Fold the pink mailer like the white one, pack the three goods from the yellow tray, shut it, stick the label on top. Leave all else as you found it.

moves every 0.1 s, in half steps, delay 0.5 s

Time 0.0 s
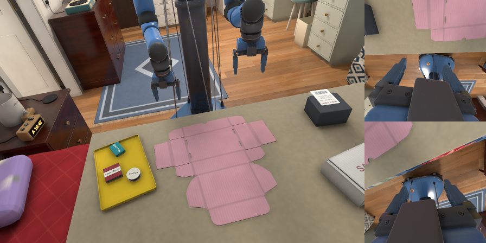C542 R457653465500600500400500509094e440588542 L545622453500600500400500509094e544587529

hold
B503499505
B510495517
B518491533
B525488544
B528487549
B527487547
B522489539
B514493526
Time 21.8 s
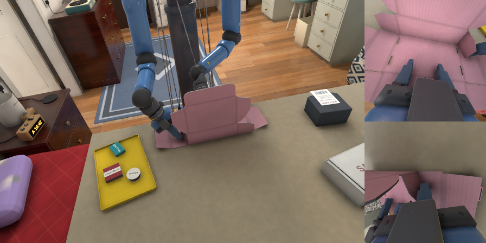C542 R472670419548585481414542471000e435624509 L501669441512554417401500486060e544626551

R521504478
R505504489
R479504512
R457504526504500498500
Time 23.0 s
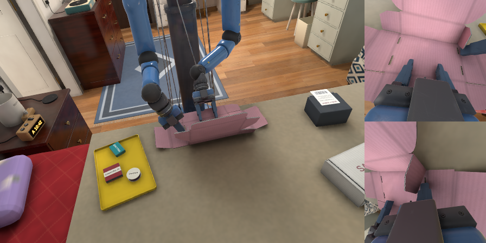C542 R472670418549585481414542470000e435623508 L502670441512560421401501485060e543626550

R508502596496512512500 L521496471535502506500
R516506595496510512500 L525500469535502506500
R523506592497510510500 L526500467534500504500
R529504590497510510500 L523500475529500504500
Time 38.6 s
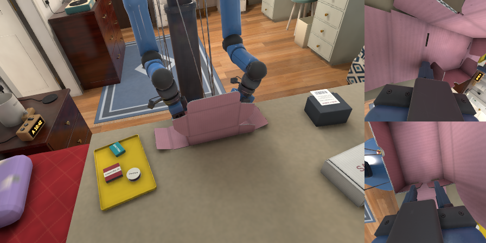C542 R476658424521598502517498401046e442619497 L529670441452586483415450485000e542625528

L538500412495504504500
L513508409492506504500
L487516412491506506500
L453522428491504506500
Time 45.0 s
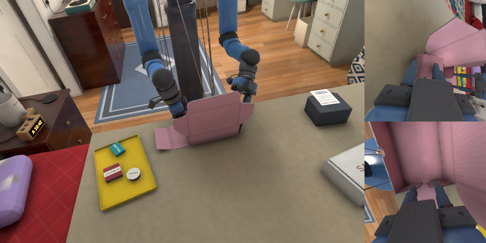C542 R476658424521598501518497402046e442619497 L528654427469562428419443485040e539626547

L496532492508500464500
L497536490508500464500
L499532492507500466500
L512530494506500475500
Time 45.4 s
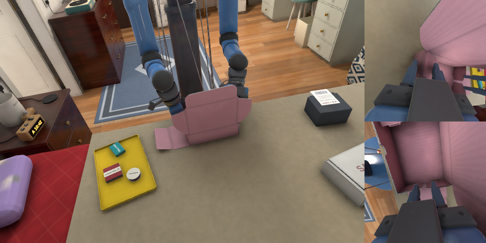C542 R476659424521598503518499402031e442619496 L525659426483570431409461484040e539626546

L522528496504500483500
L518518496
L511514495502500497460
R501534491
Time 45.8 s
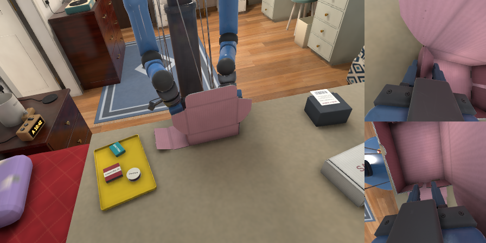C542 R476659424521598503518499402031e442619496 L525665426503575434402489482040e539626542

hold
L507512493
hold
hold
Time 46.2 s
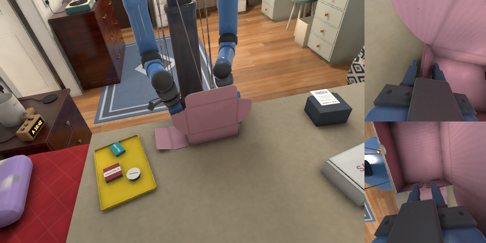C542 R475659424521598503518499402031e442619496 L527667426512576436402500482040e538626541

hold
hold
hold
hold
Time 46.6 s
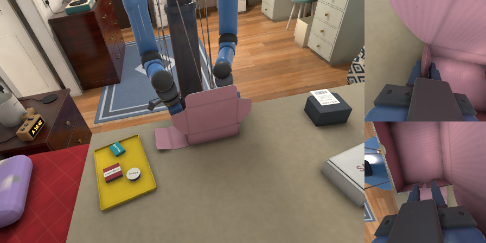C542 R475659424521598503518499402032e442619496 L528668426512577437402500481014e538626540

hold
L505506493
L509504494
L509508494
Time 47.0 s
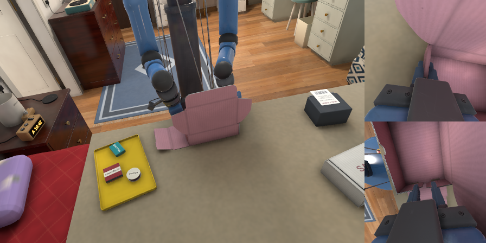C542 R475659424521598503518499402031e442619496 L528668426512576436402500482013e538626541

L509514494
L507522493
R503530492502500501500 L509530494500500503509
R500512493499500502500 L509538494
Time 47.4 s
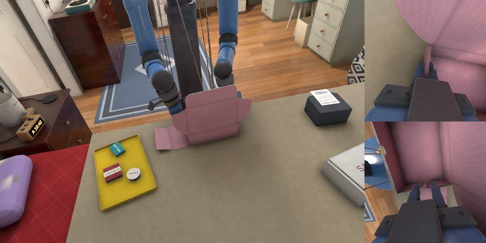C542 R475659424521598503518499402031e442619496 L528668426512576436402500482012e538626541

R494494491496506499468 L509546494
R475488487501530491500 L511550495
R456490483507554483500 L509546494
R447494482508566481500 L509546494497500498500
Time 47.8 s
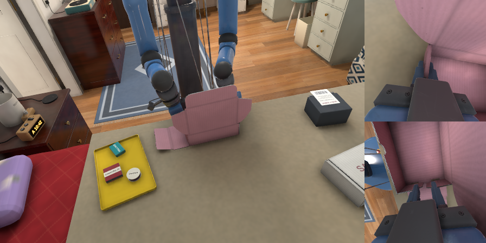C542 R475659424521598502518498402031e442619496 L528668426512576436402500482012e538626541

R445500481511568481500
R444506475511568481500 L507538493
R446510472510568483500 L506530492
R446512472508568481500 L504526491
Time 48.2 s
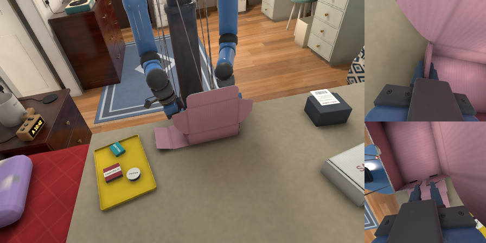C542 R470656422527596497496498400012e439620498 L528670427511577438402499482014e538626541

R445514471509568480500
R445516471509566480500
R443516469510566483500
R442518471510568483500
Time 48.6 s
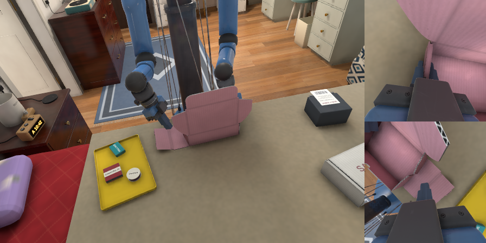C542 R457656418537592487447510416000e433622502 L528670427512578439402500482014e538626540

R446518472510564483500
R468512482505538489500
R490504490
R501504496500502500500
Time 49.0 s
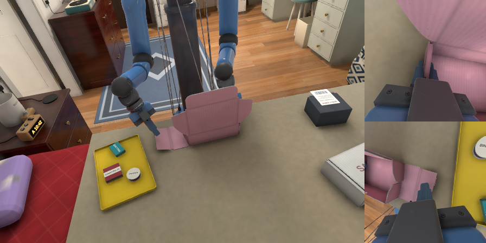C542 R444659412541587473415525454000e429623506 L528670427512578439402500482014e538626540

hold
hold
R505522493 L500524493493500500490
R507542493502498501500 L499522492493498500500
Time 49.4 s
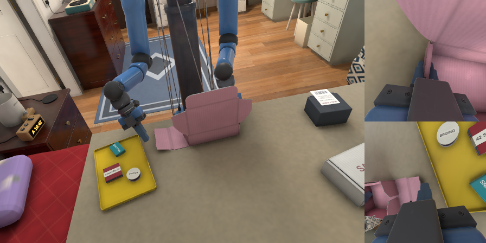C542 R436661409539585464408535483000e428623507 L528670427512578439402500482014e538626540

R507550493
R509546494500498500500
R523528499498500496500
R534508504497502490540
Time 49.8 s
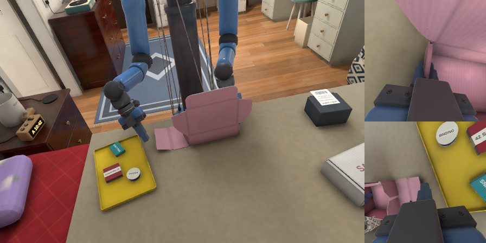C542 R437662409538585464408535483000e428623508 L528670427512578439402500482014e538626540

R534484504496504482500
R529464504491506474500
R537456507488508472500 L497522493
R537450504487510474500
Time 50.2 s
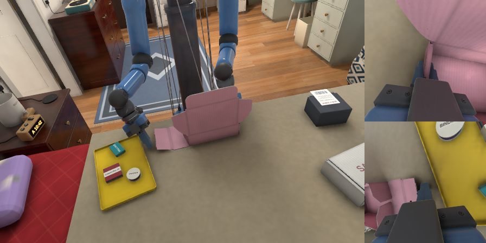C542 R439671409539585464408535482000e428623508 L528670427512578439402501481013e538626540

R538452505485510480500
R544460507484510484500
R553470508491506491500
R563476508
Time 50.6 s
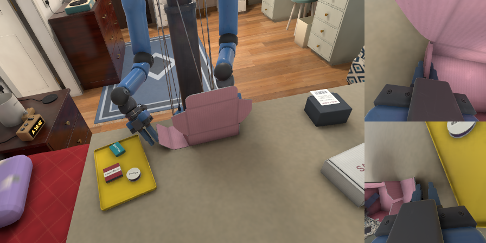C542 R445665410549576457413547484025e429624512 L528670427512579439402501481013e538626540

R576486510
R578496511
R550502506
R517504500
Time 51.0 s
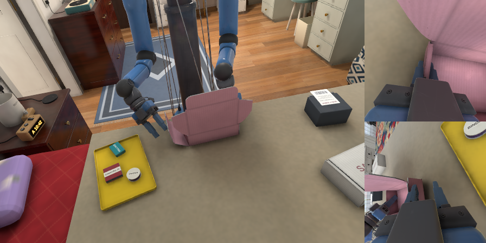C542 R456654412555563445419557484039e431626523 L528670427512579439402501482013e538626540

hold
R500506497
R500506497500500500500
R504508498
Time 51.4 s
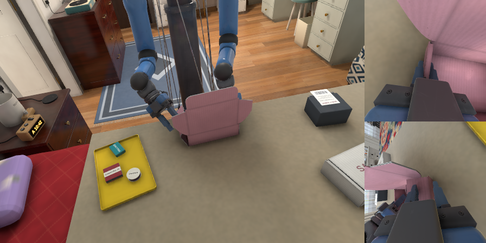C542 R470651415555563445419557485040e432626526 L528670427512579439402501482013e538626540

R527522504
R547538509502500504500
R537540507498500516500
R516536502495498531500
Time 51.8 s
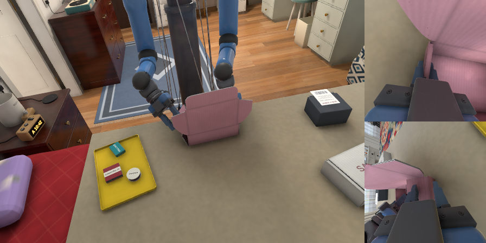C542 R470651415556562445420558484040e432626526 L528670427512579440402501482013e538626540

R507534497496498537500
R505532496495500538500
R504530498493500537500
R504530498493500537500
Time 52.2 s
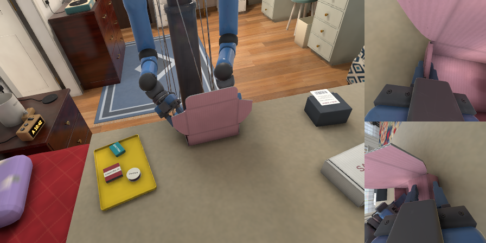C542 R477656417552564444417554484040e433626528 L528670427512579439402501482013e538626540

R505528496494500535500
R501526496496500534500
R487526494496500527500
R476524493497500518500
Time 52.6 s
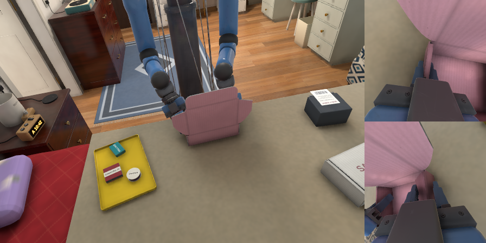C542 R478661417536573441407532482040e433626527 L528670427512579439402501482013e538626540

R480514493499500509500
R486512495500500503460 L500522493
hold
hold
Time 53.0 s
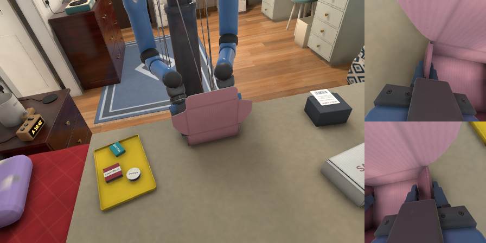C542 R478667417515577437402504481040e435626525 L528670427511579440402501482013e538626540

hold
hold
R493508493497500500500
hold
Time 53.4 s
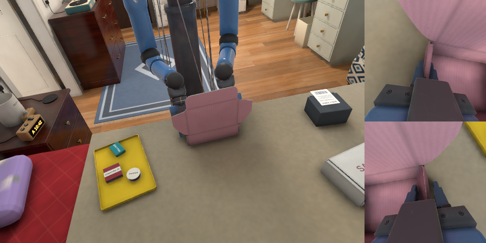C542 R477668417513577437402500481040e435626525 L528670427511579440402500482013e538626540

hold
hold
hold
hold
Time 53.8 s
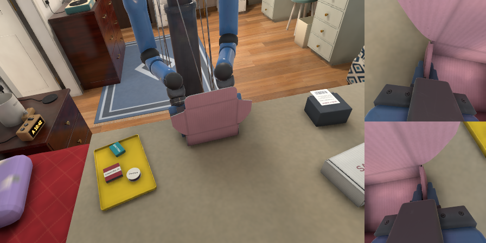C542 R476668417512578438402501482013e435626525 L527670427511579440402500482013e538626540

R495504494
R490502493
R490506493
R492512494
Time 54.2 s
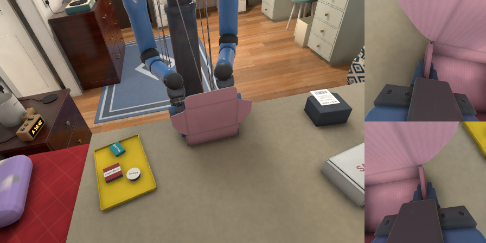C542 R476668417512577437402500482012e435626525 L527670427511579440402500482013e538626539

R492520494
R492528494498498499509 L503520495491496499522
R491536496 L502516494
R489544495 L500508493
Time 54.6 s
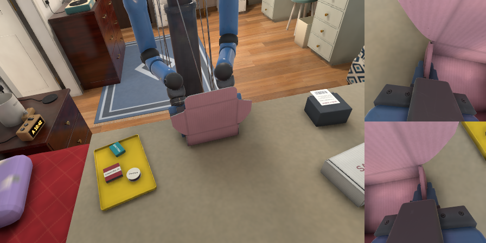C542 R476668417511577437402500482012e435626525 L527670427511579440402500482013e538626540

R489548495 L499498494
R489546495 L500484497493502500520
R489546495 L496460509488520504500
R492546494 L493438520484538506500
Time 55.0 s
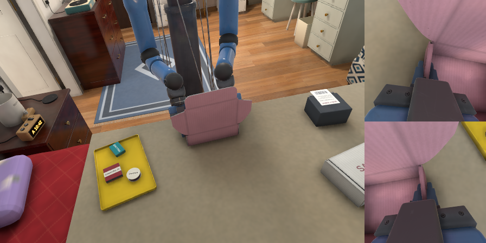C542 R476668417511577437402500482013e435626525 L527670426511579439402500482021e538626539

R493538495 L505436521483544507500
R496530495 L517442510483546507500
R496528495 L531452498484546508500
L544458490484546508500
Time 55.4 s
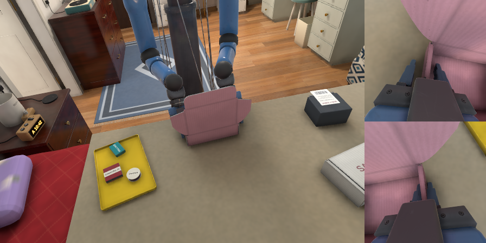C542 R475670417512578438402501482014e435626525 L527665428507576435401498488055e539626543

L554466479483548507500
L558472467484548506500
L553478457485548507500
L544486448485548507500
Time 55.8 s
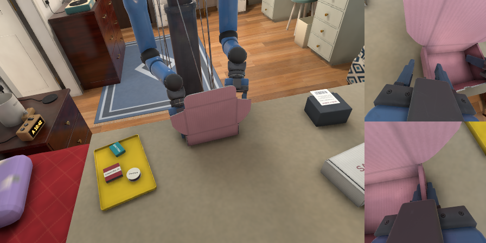C542 R475670417511578439402500482013e435626525 L530653432482568429402493519055e539626552

L536492439485546507500
L529496432485546507500
L521498429485542507500
L516502433487538505500
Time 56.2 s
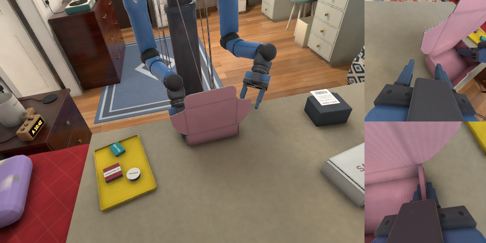C542 R475670417511578439402500482013e435626525 L543645426449556435418492557055e542626537

L510504451490528503500
L505504476497512500500
hold
hold
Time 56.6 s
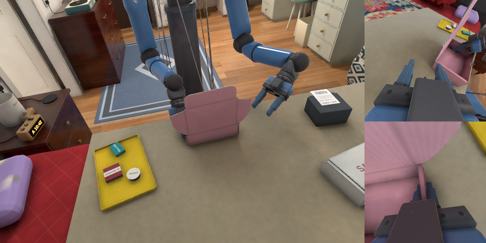C542 R475670417511578439402500481013e435626525 L550643413426545451443497582055e556619512

hold
hold
hold
L497504498
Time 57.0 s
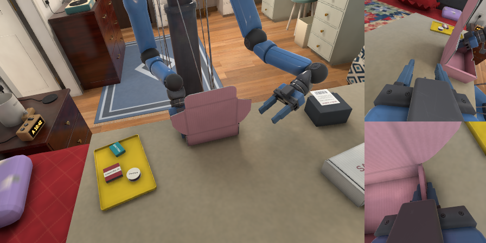C542 R475670417511578439402500481013e435626525 L552643407419542459455500589055e562612501

hold
hold
hold
R498526499496502499490 L457504491503510502500
R499524502496504499500 L419506494506518502500
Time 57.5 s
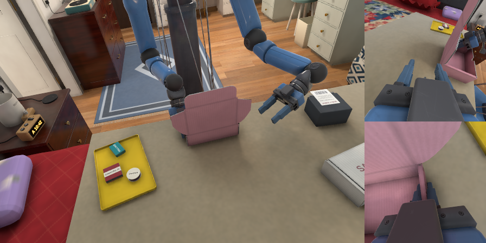C542 R475670417511578439402500481013e435626525 L552643407419542458454500589055e562612502

R498524503495504497500 L429504521504520501500
R498524503 L460502550502518501500
L470498552502516501500
L464500541502514501500
L452500520500516500500
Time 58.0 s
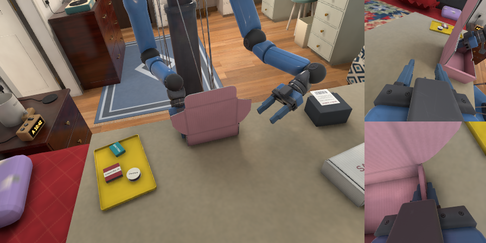C542 R475670417511578439402499482013e435626525 L545643407417542463459498591055e559612500

L442502498500518500500
L444500482502518501500
L449502476502514501460
L451502482500510500460
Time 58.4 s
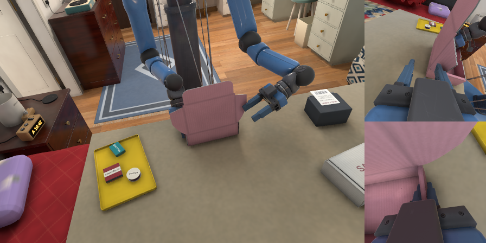C542 R476670417513578439402501481013e435626525 L535643416413542475471497596055e555616505

L454502492500508500460
L472500497
L490502497500502500460
L500502497500500500466
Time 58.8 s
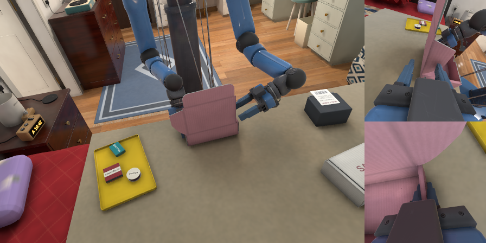C542 R475670417512578439402501482013e435626525 L526643416411542485482497598055e553614501

R500522503494502498522
R500516503
R500510503
R500498503
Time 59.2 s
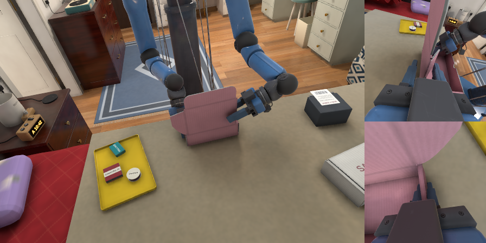C542 R475670417510578439401500483013e435626525 L516643415410542491489497599027e551612497

R500482507
R499444519
R500410534494500498492
R510402534494500498470
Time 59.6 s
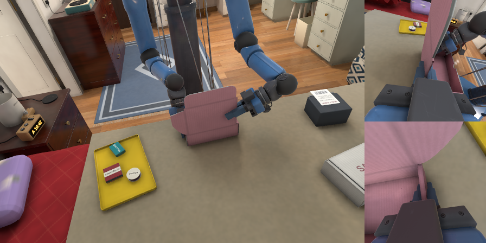C542 R475670417510579439401499483013e435626525 L516643414410542492489497599009e551612497

R524402522
R537404507
R546408494
R553408484498500499500
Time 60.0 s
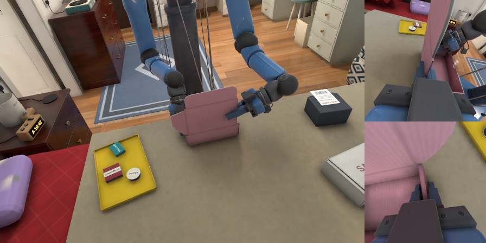C542 R475665419510578438401500484029e434626527 L517643414410542491489496599009e551612497

R554410479
R552410478
R553412477498498499500
R552416468
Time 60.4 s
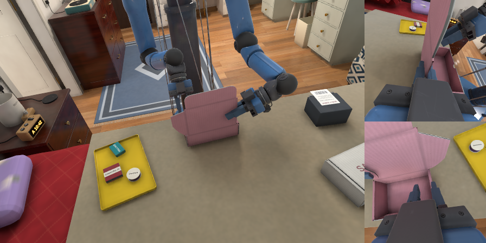C542 R481640424510576436401500484016e437626523 L517643414410542491488497599009e551612497

R549424456
R542446434
R533468423
R517486448
